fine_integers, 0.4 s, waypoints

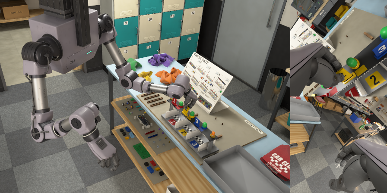R 481 -330 324, 0 0 -100, 100 0 0, 43, tips 15 18 124, 23 76 125, 5 76 125, -11 40 65, -27 38 59. L 541 374 195, -20 -4 -98, -50 -85 13, 0, tips 15 -40 124, 21 -54 125, 5 -54 125, -12 -42 56, -28 -39 51. Base. Camera 979 -952 1203, -40 72 -57, 86 51 4
48072,-33046,32447,-22225,-22194,46,4252,1483,1827,12449,2309,7577,12530,500,7581,12493,-1131,4006,6549,-2707,3769,5910,54091,37356,19459,29301,-8120,-2758,0,1450,-4004,12381,2105,-5418,12521,500,-5386,12478,-1169,-4208,5649,-2758,-3938,5090,0,0,0

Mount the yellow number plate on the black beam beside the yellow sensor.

48077,-33063,32423,-22225,-22193,46,4233,1452,1799,12449,2310,7633,12526,500,7616,12486,-1150,3962,6526,-2712,3767,5919,54082,37356,19042,29300,-8120,-2760,0,1661,-5559,11799,1998,-4575,12197,500,-4709,12146,-1152,-4170,5672,-2725,-3907,5166,1,0,0
